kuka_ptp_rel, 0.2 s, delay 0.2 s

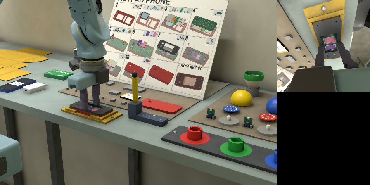R joints 39 34 28 129 -46 30 102, 430 -114 27, -1 0 -100, -100 0 1, 34. Torso joints 525. Base. Camera -332 -830 421, 76 56 -34, 59 -81 -2

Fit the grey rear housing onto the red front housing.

PTP_REL {A1 3.18, A2 -2.62, A3 3.76, A4 -0.52, A5 2.07, A6 4.03, A7 -4.03}
